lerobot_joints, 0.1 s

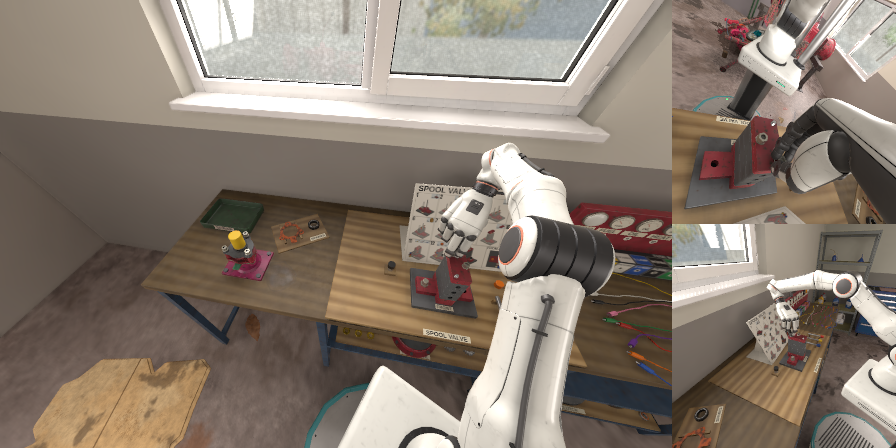R joints -12 47 58 -48 148 138, 591 138 216, -5 1 -100, -99 10 5, 4, tips 23 54 175, 33 75 177, 8 83 178, -14 61 80, -31 59 72. Torso joints 591. Base. Camera 8 203 807, 56 40 -73, 58 -82 0
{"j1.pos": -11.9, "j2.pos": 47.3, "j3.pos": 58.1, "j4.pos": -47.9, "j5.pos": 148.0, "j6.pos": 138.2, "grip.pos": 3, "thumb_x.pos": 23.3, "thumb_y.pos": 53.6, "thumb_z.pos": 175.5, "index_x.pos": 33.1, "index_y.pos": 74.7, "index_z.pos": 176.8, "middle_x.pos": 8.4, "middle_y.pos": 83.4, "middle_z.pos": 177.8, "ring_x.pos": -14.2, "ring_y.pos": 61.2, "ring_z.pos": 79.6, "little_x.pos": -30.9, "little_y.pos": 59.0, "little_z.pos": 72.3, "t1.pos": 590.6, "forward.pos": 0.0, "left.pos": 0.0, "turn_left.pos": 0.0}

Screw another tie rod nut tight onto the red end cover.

{"j1.pos": -11.9, "j2.pos": 47.1, "j3.pos": 58.1, "j4.pos": -48.1, "j5.pos": 148.3, "j6.pos": 138.6, "grip.pos": 3, "thumb_x.pos": 23.3, "thumb_y.pos": 52.5, "thumb_z.pos": 175.5, "index_x.pos": 33.0, "index_y.pos": 75.6, "index_z.pos": 176.6, "middle_x.pos": 8.2, "middle_y.pos": 84.3, "middle_z.pos": 177.6, "ring_x.pos": -14.4, "ring_y.pos": 61.7, "ring_z.pos": 79.2, "little_x.pos": -30.3, "little_y.pos": 59.0, "little_z.pos": 72.4, "t1.pos": 590.6, "forward.pos": 0.1, "left.pos": 0.1, "turn_left.pos": 0.0}
